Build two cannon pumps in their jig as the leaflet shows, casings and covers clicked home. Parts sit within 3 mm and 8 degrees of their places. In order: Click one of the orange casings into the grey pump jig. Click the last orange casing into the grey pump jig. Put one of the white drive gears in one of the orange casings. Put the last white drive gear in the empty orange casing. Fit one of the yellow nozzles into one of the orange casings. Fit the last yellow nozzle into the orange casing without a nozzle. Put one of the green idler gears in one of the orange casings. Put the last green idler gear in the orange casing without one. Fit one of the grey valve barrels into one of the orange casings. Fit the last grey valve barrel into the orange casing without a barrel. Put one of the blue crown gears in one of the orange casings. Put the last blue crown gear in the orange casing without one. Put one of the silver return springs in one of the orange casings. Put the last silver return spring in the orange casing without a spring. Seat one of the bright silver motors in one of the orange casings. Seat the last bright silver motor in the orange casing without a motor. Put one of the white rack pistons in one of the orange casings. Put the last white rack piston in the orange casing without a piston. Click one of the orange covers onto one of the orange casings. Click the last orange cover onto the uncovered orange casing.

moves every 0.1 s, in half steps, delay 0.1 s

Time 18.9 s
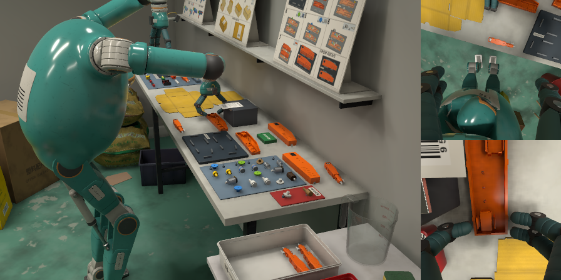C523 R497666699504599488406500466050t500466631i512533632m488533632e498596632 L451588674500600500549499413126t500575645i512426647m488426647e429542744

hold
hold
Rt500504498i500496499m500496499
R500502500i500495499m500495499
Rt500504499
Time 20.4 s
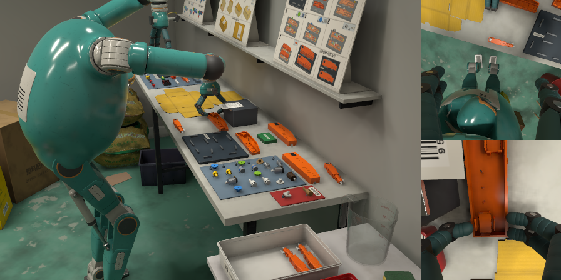C523 R497665699504599488406500466042t500469630i512527631m488528631e498595631 L451588674500600500549499413126t500575645i512426647m488426647e429542744

R466442466502500492500t500506498i500496499m500495499e516462469
R471434444502502492500
R488440423502504494500t500507497i500495498m500494498
R503450408502506498500t500508497i500495498m500493498
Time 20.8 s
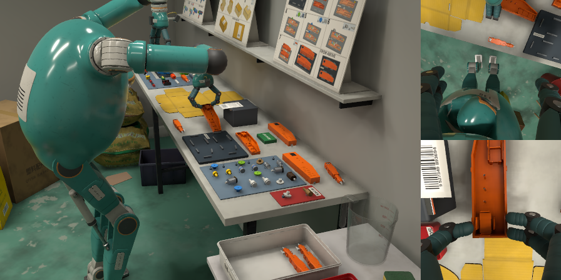C523 R490653691510599490406506467041t500469630i512526631m488528631e502588624 L451588674500600500549499413126t500575645i512426647m488426647e429542744

R516464395
R524476394498506502500t500504499i500496499m500495499
R530500398496504504500t500499503i500499502m500499502
R534526402496502506500t500501503i500497502m500497502
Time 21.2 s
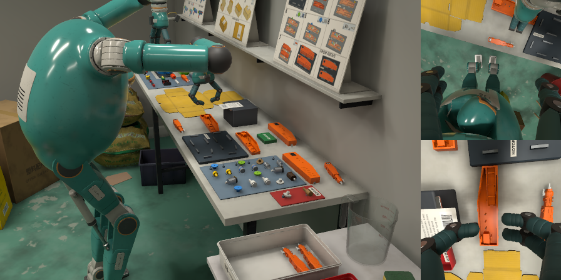C523 R493644670511599491405508470027t500477627i512521629m488521629e504582602 L451588674501600500549499413126t500575645i512426647m488426647e429542744

R528530428496500504500t500503502i500497501m500497501
R514516469t500505500i500495500m500495500
R504504496t500505500i500495500m500495500
Rt500504500i500495500m500495500
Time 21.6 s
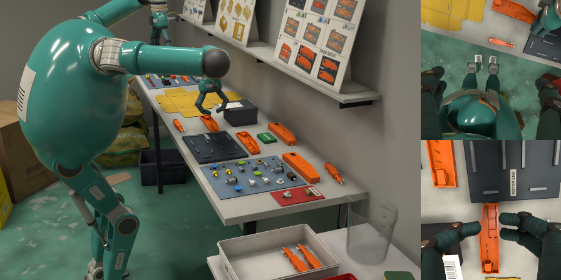C523 R498649655508599489405504471021t500479630i512517630m488518630e501582587 L451588673500600500549499413126t500575645i512426647m488426647e429542744

Rt500503500i500495500m500495500
Rt500503500i500495500m500495500
R500500500t500504500i500495500m500495500
R500500500t500504500i500495500m500495500
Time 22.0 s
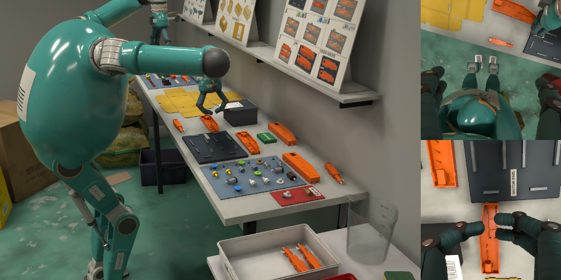C523 R498649655508599489404504471011t500484630i512511630m488512631e501582587 L451588674500600500549499413126t500575645i512426647m488426647e429542744

Rt500504500i500495500m500495500
Rt500505500i500496500m500495500
R500500502502500500500t500492500i500512500m500511500
R500500508504502502500t500483500i500520500m500520500
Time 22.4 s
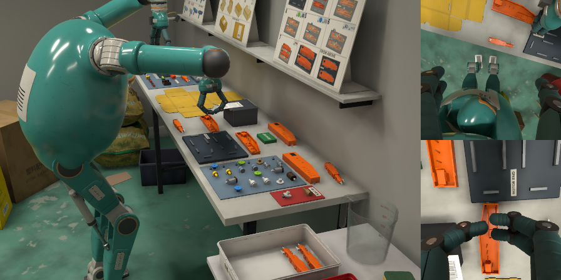C523 R498649655508599489405504471000t500489630i512506630m488506631e501582587 L451588674500600500549499413126t500575645i512426647m488426647e429542744

R501500514506506504500t500479500i500523500m500524500
R501500518508508506500i500517500
R499502520510510505500
R499504522510510505500i500504500
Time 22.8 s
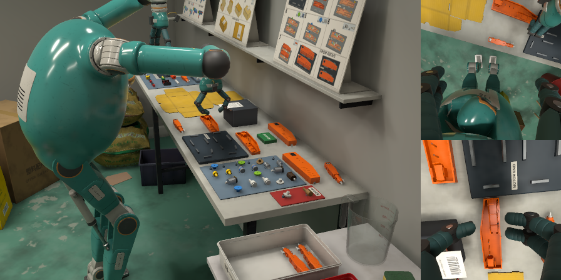C523 R498649658505600493403503474042t500469630i512528631m488528631e501583587 L451588674500600500549499413126t500575645i512426647m488426647e429542744

R499504520508508506500
R499502516506508506500
R499502510504506504500
hold
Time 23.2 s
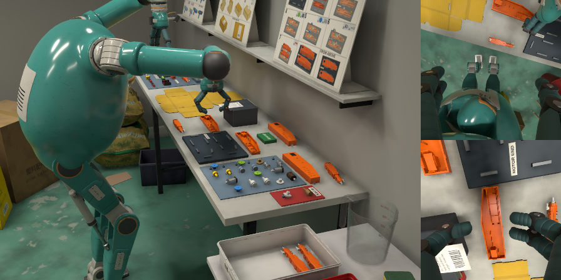C523 R498649662501600499402501481048t500467630i512532631m488532631e502584588 L451588674500600500549499413126t500575645i512426647m488426647e429542744

hold
hold
R498518496502500500500
R498538494
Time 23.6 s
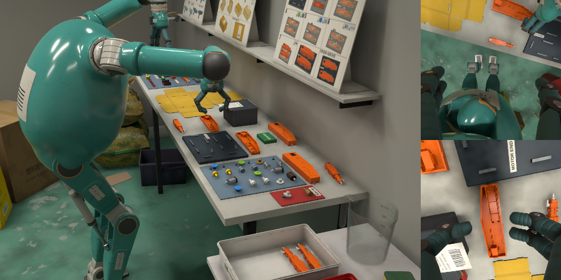C523 R498650663500600500402500482048t500467630i512532631m488532631e502584588 L451588674501600500549499413126t500575645i512426647m488426647e429542744

R500550498
R504548506
R502530506498498500500
hold
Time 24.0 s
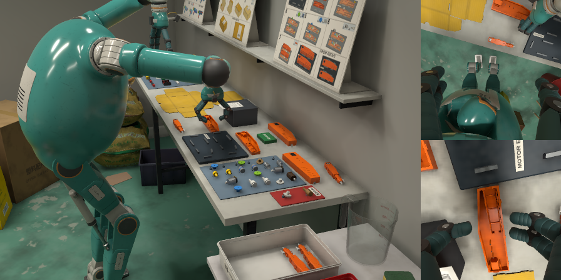C523 R498660663500600500402500482048t500467630i512532631m488532631e501589588 L451588674500600500549499413126t500575645i512426647m488426647e429542744

R500500500
hold
R500502500
R500514500
R500528500
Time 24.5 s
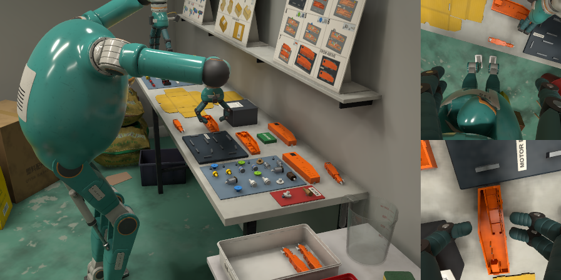C523 R498660663500600500402500482048t500467630i512532631m488532631e501590589 L451588674501600500549499413126t500575645i512426647m488426647e429542744

R500530500
R500524500
R500514500
hold
